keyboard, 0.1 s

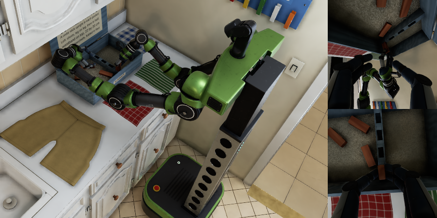R -43 1436 1500, -32 93 21, 56 0 83, 9, tips 0 -14 145, 12 12 146, -12 11 147. L -192 1336 1401, 64 67 38, -21 -33 92, 44, tips 0 31 145, 12 -30 147, -12 -30 147. Base. Camera 1539, 12 77 63, 99 -15 0

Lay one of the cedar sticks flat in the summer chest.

R> f2 x9
